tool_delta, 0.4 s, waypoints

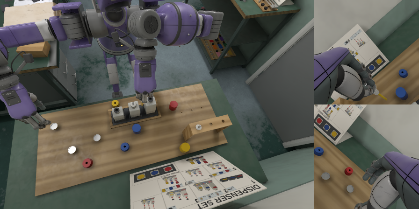R -368 527 192, 0 100 0, 43 0 -90, 50, tips 15 14 125, 24 79 125, 7 79 125, -10 40 66. L -21 466 254, 0 100 0, -9 0 100, 0, tips 15 -40 124, 24 -52 125, 6 -55 125, -10 -41 60. Base. Camera 766, 6 90 42, 100 -7 0

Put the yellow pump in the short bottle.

R500500500500500500501t500500500i500500500m500499500r500500500 L589524550t500495498i499503499m500504498 B500500500
